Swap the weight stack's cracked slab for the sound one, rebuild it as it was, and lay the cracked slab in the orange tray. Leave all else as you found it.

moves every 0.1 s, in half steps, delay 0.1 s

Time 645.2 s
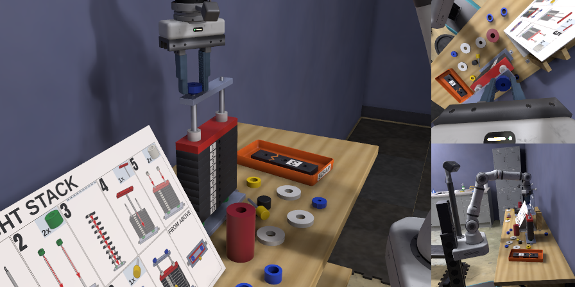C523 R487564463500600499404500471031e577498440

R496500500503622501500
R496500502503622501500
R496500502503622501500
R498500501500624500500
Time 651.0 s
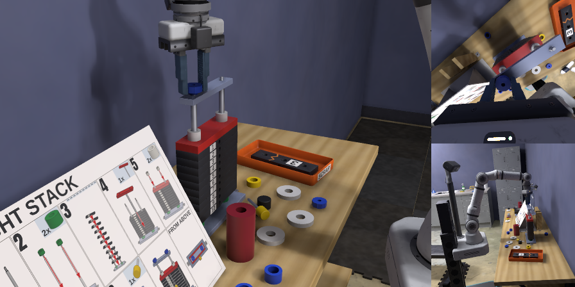C523 R487564463500600500589500545031e577499440

R496500497500622500500
R496500497501622502500
R495500496501622502500
R495500496499622503500
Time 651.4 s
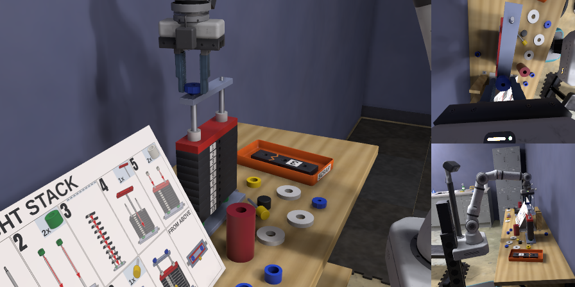C523 R487564463500600500590500456031e577499440

R495500496501622502500
R495500496501624502500
R495500498501624502500
R495500498501622502500
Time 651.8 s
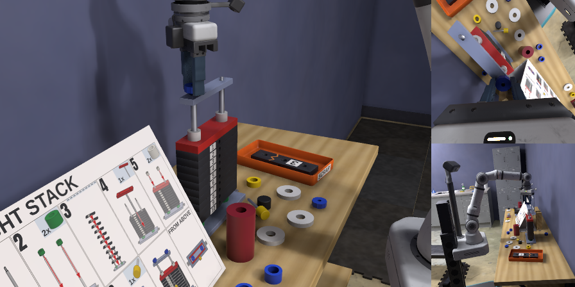C523 R487564463501600500538500407031e577499440

R495500498501622502500
R495500498501622502500
R495500498501622502500
R495500498501622502500
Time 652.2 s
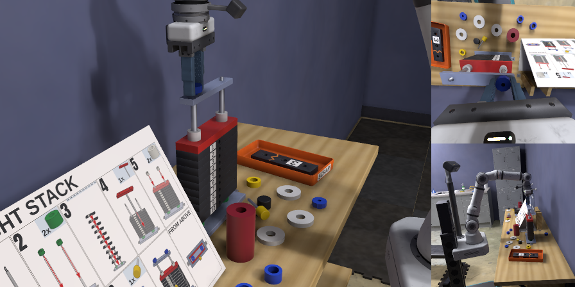C523 R487564463501600499457499410031e577499440

R496500500503622501500
R496500500503624501500
R496500500503624501500
R496500500503622501500
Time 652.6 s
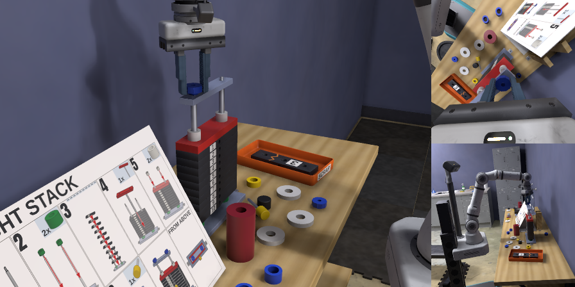C523 R487564463500600499402500482031e577498440

R496500500503622501500
R497500499503622501500
R497500499500622500500
R497500499500622500500
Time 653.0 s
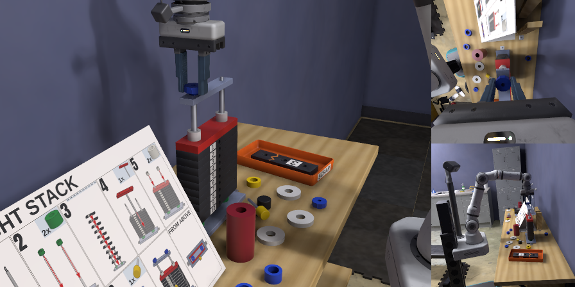C523 R487564463500600500420500560031e577498440

R497500499500622500500
R497500499500610500500
R497500499500594500500
R499500498500558500500
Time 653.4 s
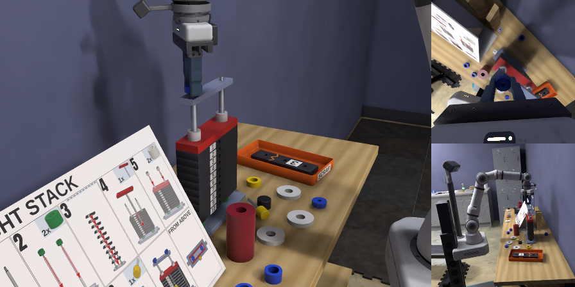C523 R487564463500600500486500599031e577499440

hold
hold
hold
R499500498500500500511
R499500498500498500500
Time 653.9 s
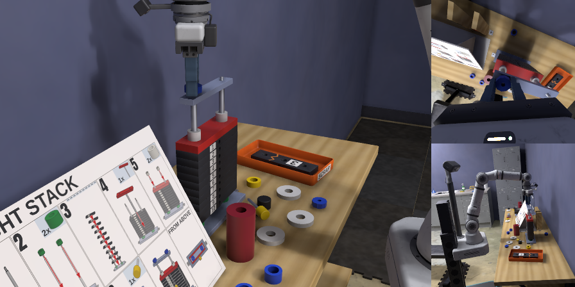C523 R487564463500600500503500600031e577498440

R499500498500496500500
R499500498500488500500
R500500500500462500500
R500500500500430500500
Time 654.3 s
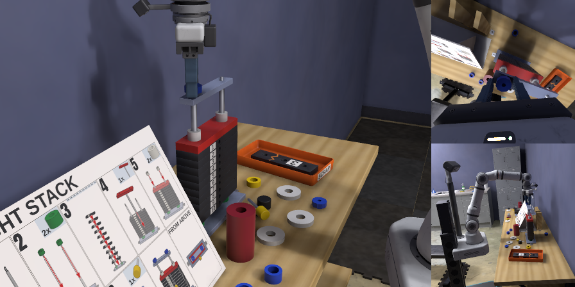C523 R487564463500600500497500600042e577499440

R500500500500402500500
R500498500500388500500
R500498500500382500500
R500498500500380500500
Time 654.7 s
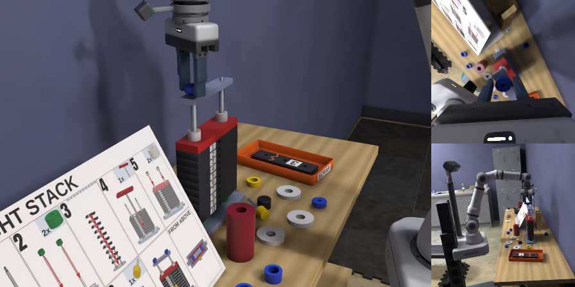C523 R487564463500600500428500569042e577499440

R500500500500378500500
R500500500500378500500
R500500500500380500500
R500500500500380500500
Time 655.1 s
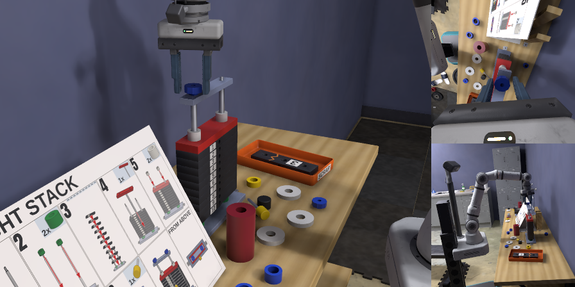C523 R487564463500600500400500493042e577499440

R500500500502378499500
R501500502502378499500
R502500499500378500500
R502500499500380500500
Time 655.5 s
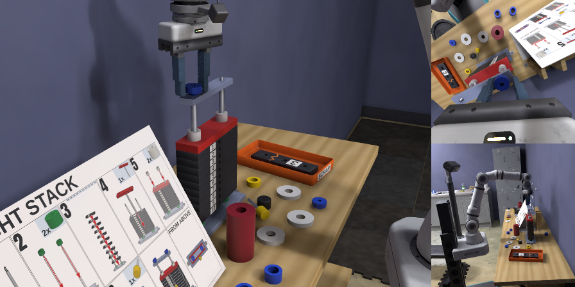C523 R487564463500600500431500428042e577498440

R500498500500380500500
R500498500502380499500
R500500500501378497500
R500500500501378497500
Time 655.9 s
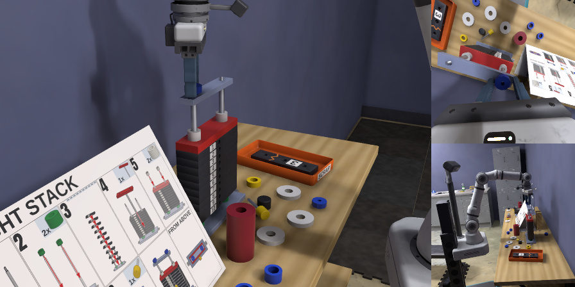C523 R487564463500600500517500401042e577498440

R500500500500378500500
R500500500500380500500
R503500501500380500500
R500500500500380500500
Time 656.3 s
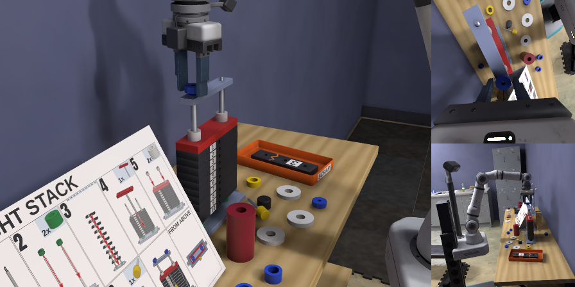C523 R487564463500600500584500446042e577498440

R500500500500378500500
R500498500500378500500
R500498500500378500500
R500500500500382500500
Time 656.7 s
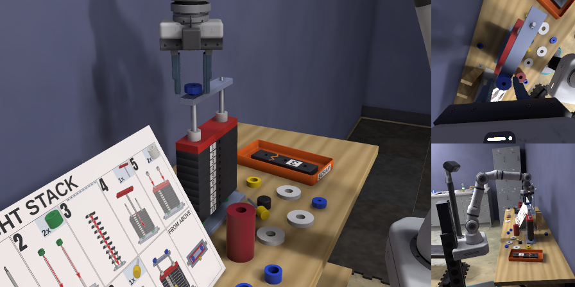C523 R487564463500600500596500526042e577498440

R500500500502392499500
R500500500502408499500
R500500500500444500500
hold
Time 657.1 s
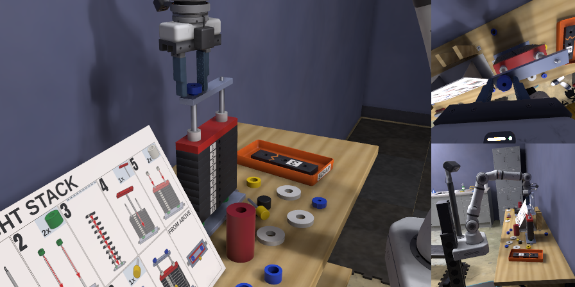C523 R487564463500600500565500576042e577499440

R500498500500496500500
R500498500
hold
R500500500500502500460
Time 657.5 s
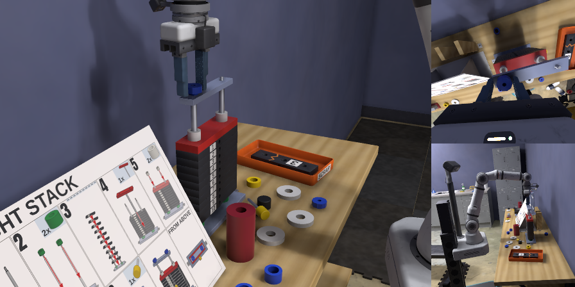C523 R487564463500600500562500579042e577499440

R500500500500502500460
R500500500500504500460
R500500500500506500464
R498500496498524501500
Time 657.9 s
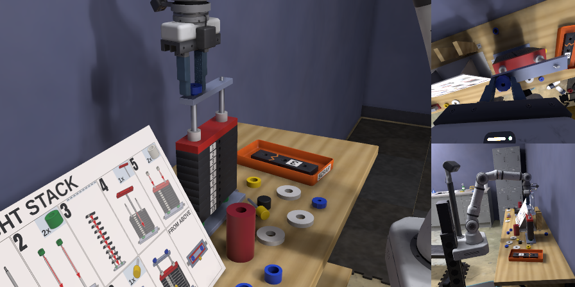C523 R487564463500600500564500577032e577499440

R498500496498554501500
R498500496500584500500
R498500496499606503500
R498500496499618503500
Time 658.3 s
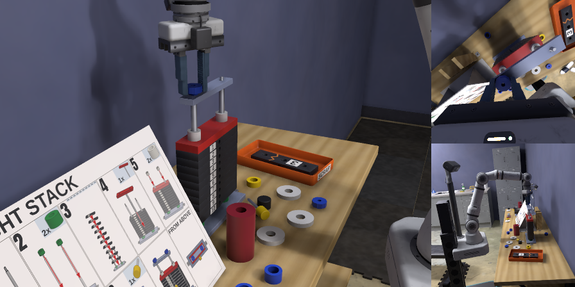C523 R487564463500600500589500546031e576499440

R498500496501622502500
R495500496501624502500
R495500496501624502500
R495500496501622502500
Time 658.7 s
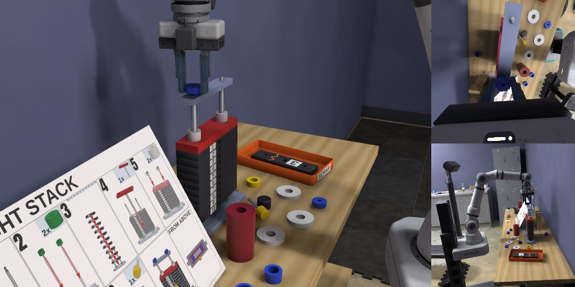C523 R487564463501600500594499466031e576499440

R495500496501622502500
R495500496501622502500
R494500496501622502500
R494500496501622502500
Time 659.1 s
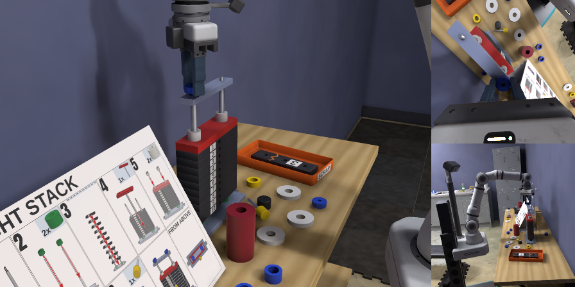C523 R487564463501600499528499404031e577499440

R495500498503624501500
R495500498503624501500
R495500498503622501500
R495500498503622501500
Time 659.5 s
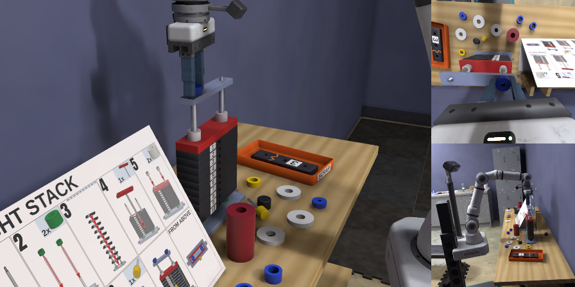C523 R487564463500600499448499415031e577498440

R496500500503622501500
R496500500503622501500
R496500500503622501500
R496500500502624499500
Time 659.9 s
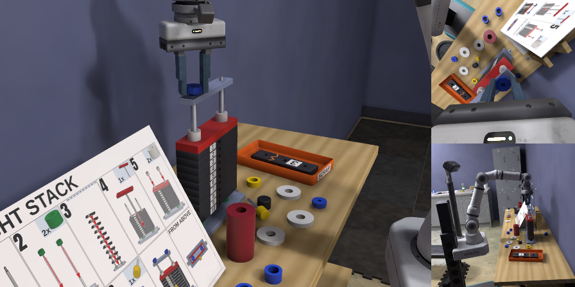C523 R487564463500600499402499481031e577498440

R496500500502624499500
R496500500502622499500
R498500501500622500500
R498500501500622500500
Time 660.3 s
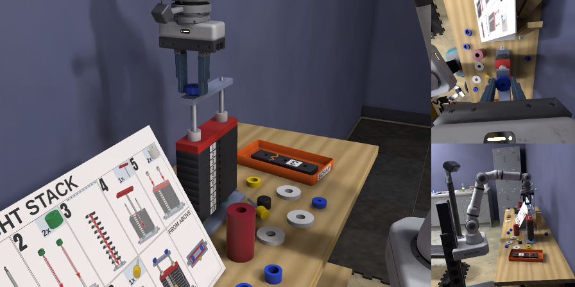C523 R487564463500600500420500560031e577498440

R498500501500624500500
R497500499500616500500
R497500499500602500500
R499500498500574500500
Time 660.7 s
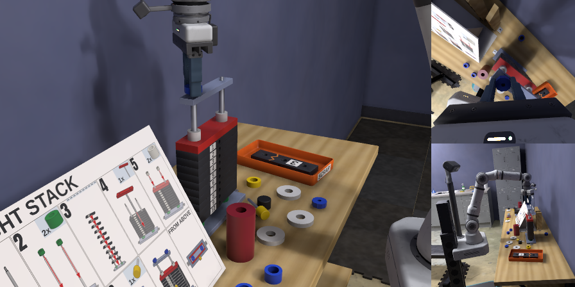C523 R487565463500600500486500599031e577499440

R499500498500538500500
hold
hold
R499500498500498500511
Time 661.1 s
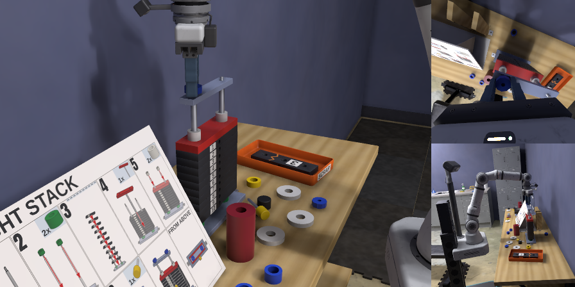C523 R487565463500600500503500600031e577498440

hold
R499500498500494500500
R500500500500486500500
R500500500500460500500
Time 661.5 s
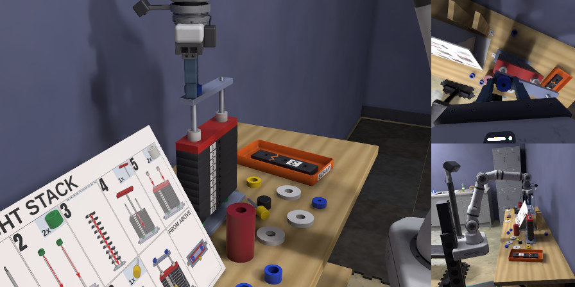C523 R487565463500600500499500600042e577499440

R500500500500430500500
R500500500500404500500
R500500500500388500500
R500500500500380500500
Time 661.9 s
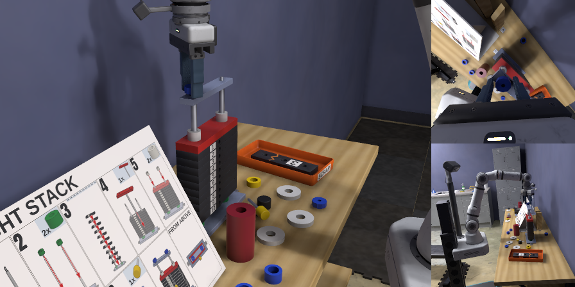C523 R487565463500600500443500582042e577499440

R502500499500378500500
R503498501500380500500
R501498502502380499500
R500500500502378499500
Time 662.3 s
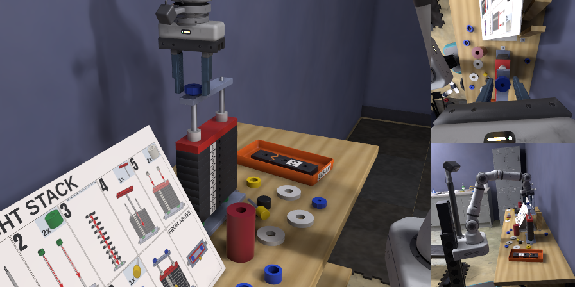C523 R487564463499600500401499513042e577498440

R499500498499378498500
R500500500499380498500
R501500502500380500500
R500500500500378500500
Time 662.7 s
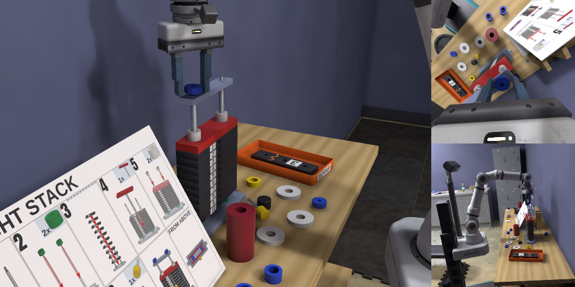C523 R487565463500600500424500436042e577499440

R502498499500378500500
R500500500502380499500
R500500500500380500500
R500500500500378500500
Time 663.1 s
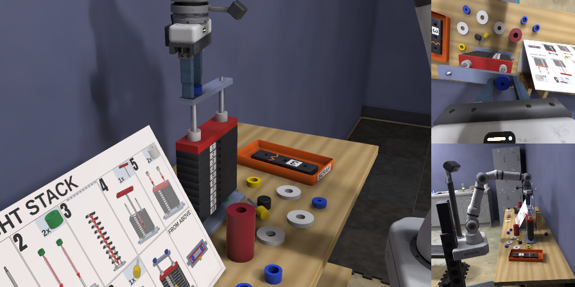C523 R487565463500600500496500400042e577498440

R500500500500378500500
R500500500502380499500
R500498500502380499500
R500500500500378500500
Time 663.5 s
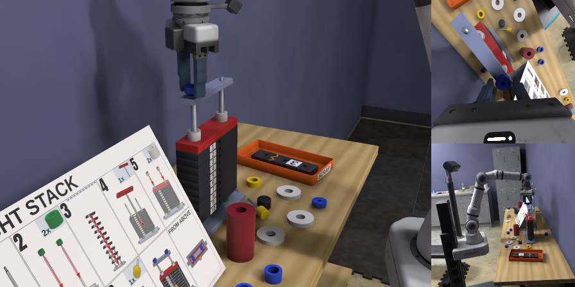C523 R487565463500600500572500430042e577499440

R500500500500378500500
R502500499500380500500
R500498500502380499500
R500498500500378500500
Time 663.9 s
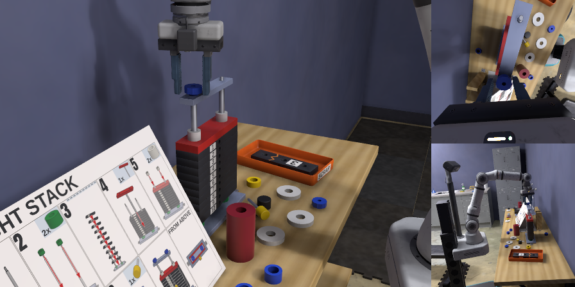C523 R487565463500600500600500506042e577498440

R500500500500380500500
R500500500500392500500
R500500500502408499500
R500500500500444500500
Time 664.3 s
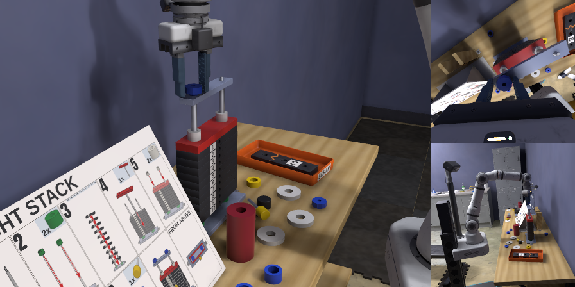C523 R487565463500600500574500567042e577498440

R500500500500478500500
hold
R502498499500500500500
hold
hold
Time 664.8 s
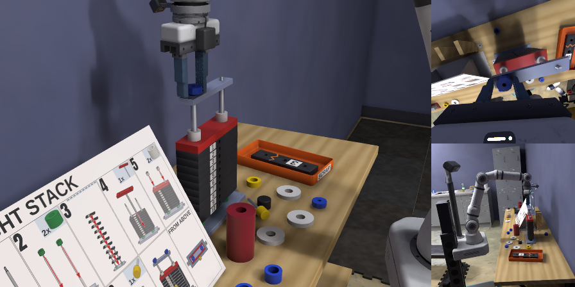C523 R487565463500600500561500579042e577498440

R500500500500502500460
R500500500500502500460
R500500500500504500460
R500500500500512500460
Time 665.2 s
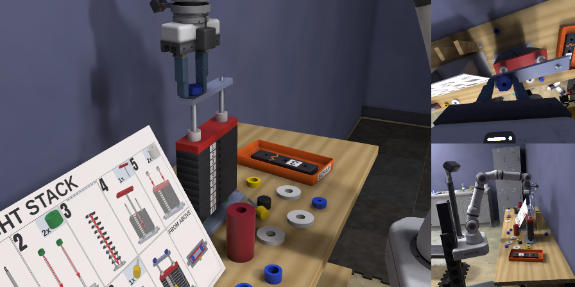C523 R487565463500600500562500578033e577498440

R497500499500540500500
R496500497500570500500
R496500497500598500500
R496500497500612500500
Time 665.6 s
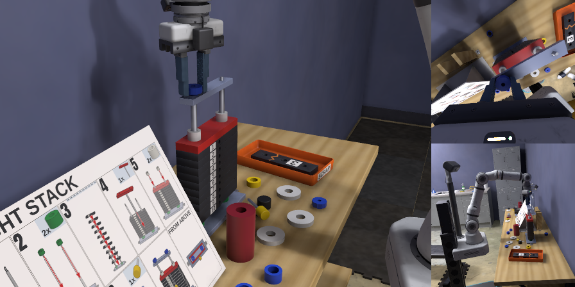C523 R487565463500600500589500546031e577499440

R496500497500620500500
R496500497501622502500
R496500497501624502500
R496500497501622502500
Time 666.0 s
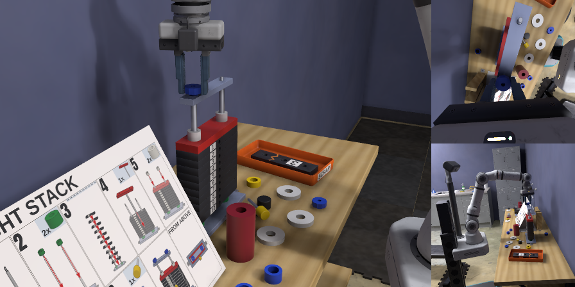C523 R487565463500600500594500466031e577499440

R496500497501622502500
R496500497501622502500
R496500497501624502500
R496500497501622502500
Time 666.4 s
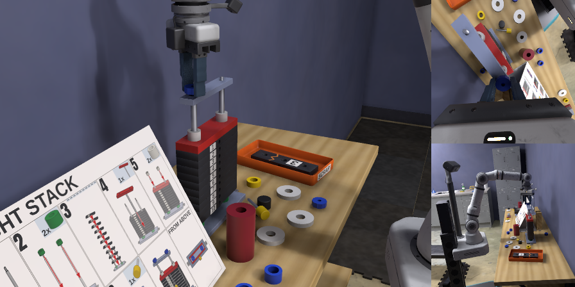C523 R487565463500600499548499412031e577499440

R495500498501622502500
R495500498501622502500
R495500498501624502500
R495500498503624501500
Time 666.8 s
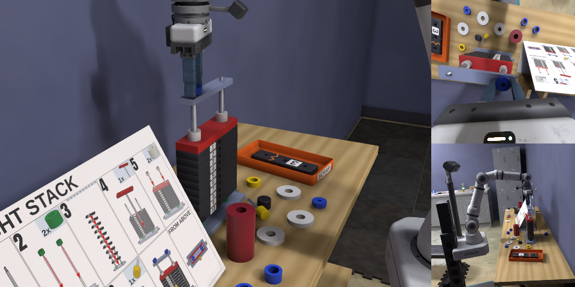C523 R487565463500600499457499410031e577499440

R495500498503622501500
R496500500503622501500
R496500500503622501500
R496500500503622501500
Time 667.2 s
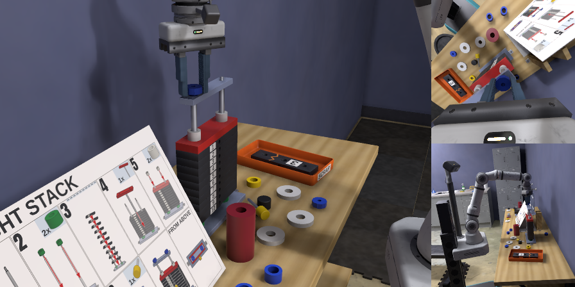C523 R487565463500600499408500461031e577498440

R496500500500622500500
R497500499500620500500
R497500499500610500500
R497500499500594500500
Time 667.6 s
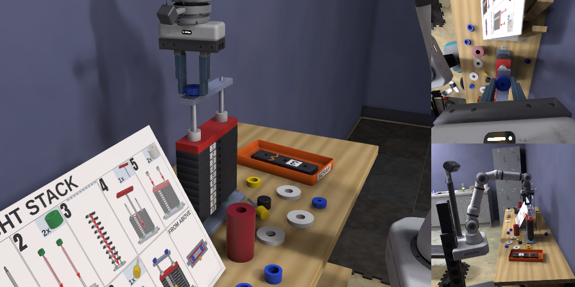C523 R487565463500600500412500548031e577498440

R497500499500560500500
hold
R500500500500500500500
hold
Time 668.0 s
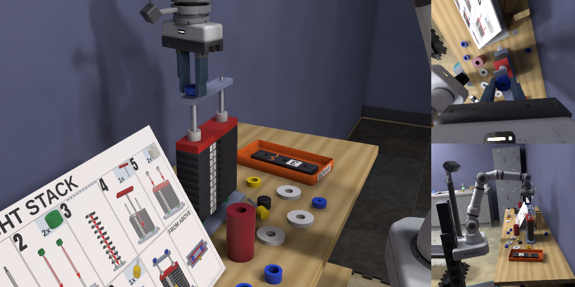C523 R487565463500600500425500567031e577499440

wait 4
R497500499
R497500499500502500500
R497500499500520500500
R497500499500540500500
R497500499500538500500
